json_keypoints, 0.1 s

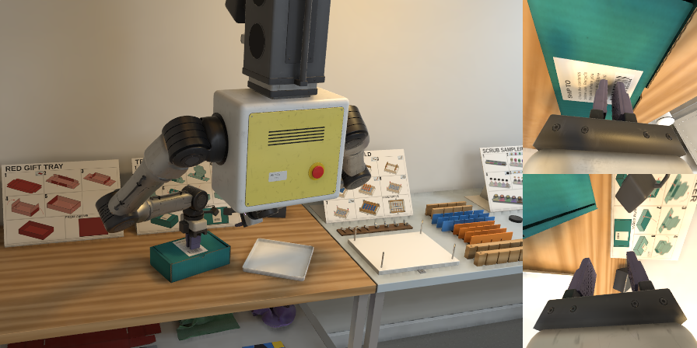R 446 -103 157, 82 18 -54, 53 11 84, 50. L 425 75 88, 0 0 -100, -98 -20 0, 12. Base. Camera -1192 662 985, 83 -43 -34, -44 -90 5
{"right": {"points": [347.5, -124.1, 222.4, 427.3, -106.8, 127.7, 464.7, -99.0, 186.7]}, "left": {"points": [424.3, 74.8, 207.7, 409.3, 71.9, 87.6, 440.3, 78.4, 87.8]}, "base": [0.0, 0.0, 0.000]}

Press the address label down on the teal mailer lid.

{"right": {"points": [368.2, -154.7, 231.6, 446.2, -138.6, 135.3, 484.8, -130.8, 193.5]}, "left": {"points": [403.5, 70.5, 204.7, 388.3, 67.7, 84.6, 419.2, 74.2, 84.7]}}
